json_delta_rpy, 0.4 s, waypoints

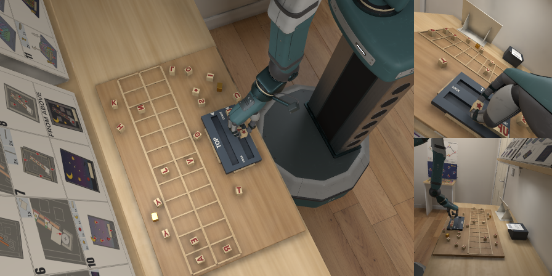R 447 110 74, 0 17 -99, 100 0 0, 9, tips 15 28 124, 16 60 125, 7 43 71. Base. Camera 753 526 1206, -17 -35 -92, -92 38 2

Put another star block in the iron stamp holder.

{"arm": {"position": {"x": 1.1, "y": 0.7, "z": -10.2}, "rotation": {"roll": -0.5, "pitch": 0.6, "yaw": 0.5}, "grip": 0.00, "thumb": {"thumb_x": 0.0, "thumb_y": 1.6, "thumb_z": 0.2}, "index": {"index_x": 0.1, "index_y": -2.7, "index_z": -0.8}, "middle": {"middle_x": -0.1, "middle_y": 0.7, "middle_z": 1.2}}, "base": {"forward": -0.9, "left": 0.0, "turn_left": 0.0}}
